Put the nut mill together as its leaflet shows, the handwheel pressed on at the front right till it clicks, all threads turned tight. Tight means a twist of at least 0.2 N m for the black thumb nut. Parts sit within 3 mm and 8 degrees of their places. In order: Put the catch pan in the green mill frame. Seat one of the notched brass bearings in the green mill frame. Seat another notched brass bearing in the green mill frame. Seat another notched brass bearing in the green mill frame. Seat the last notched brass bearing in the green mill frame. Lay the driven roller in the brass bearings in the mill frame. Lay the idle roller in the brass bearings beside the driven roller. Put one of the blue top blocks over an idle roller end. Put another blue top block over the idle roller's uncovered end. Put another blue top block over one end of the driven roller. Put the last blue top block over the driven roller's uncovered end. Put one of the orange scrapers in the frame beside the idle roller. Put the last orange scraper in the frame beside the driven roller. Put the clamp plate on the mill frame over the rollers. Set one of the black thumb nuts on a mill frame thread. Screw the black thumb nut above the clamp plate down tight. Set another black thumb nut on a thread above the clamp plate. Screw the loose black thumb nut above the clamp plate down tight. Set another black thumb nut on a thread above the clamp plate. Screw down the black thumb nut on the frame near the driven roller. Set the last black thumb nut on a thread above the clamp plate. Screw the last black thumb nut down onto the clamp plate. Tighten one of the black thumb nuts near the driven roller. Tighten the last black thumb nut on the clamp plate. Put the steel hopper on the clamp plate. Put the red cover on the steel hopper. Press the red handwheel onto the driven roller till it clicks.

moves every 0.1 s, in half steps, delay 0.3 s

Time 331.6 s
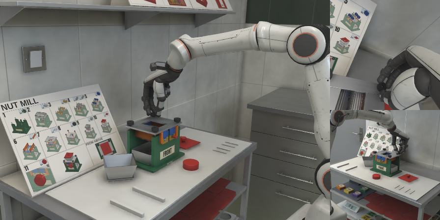C516 R492591563497600503443496582011t514552675i535585677m508584676r486560580l469559573e597516472

R504502501501504498500
R503504499501516498500
R503504499500530500500
R503504499500538500500t517535486i495480493
R503502499500538500500
R504502499501526498500
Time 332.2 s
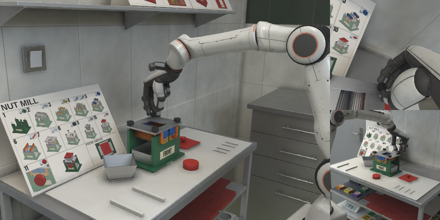C516 R492591562498600503449496586011t514553675i535586677m508585677r485561579l469559572e596516471

Rt518534485m500483492
hold
hold
R504504499498518499500t519534485
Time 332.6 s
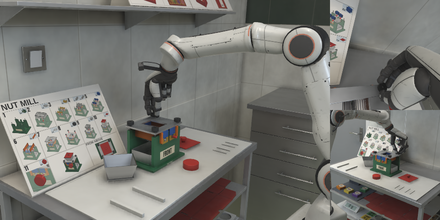C516 R491591562498600504467496594011t514553675i534584678m508586677r485561579l469559572e593517471

R503502499498534499500
R503502499500540500500
R503504499500538500500
R503504499498526499500t520534485i495481492m499482492
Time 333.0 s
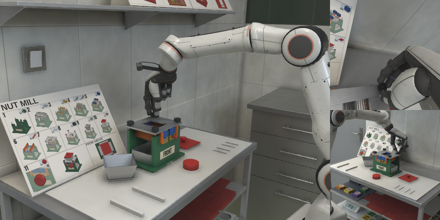C516 R491591562499600504474496597011t515553675i535585678m508587677r485561579l469559572e591518472

hold
hold
R504504499501516498500
R503504499500528500500t521534485
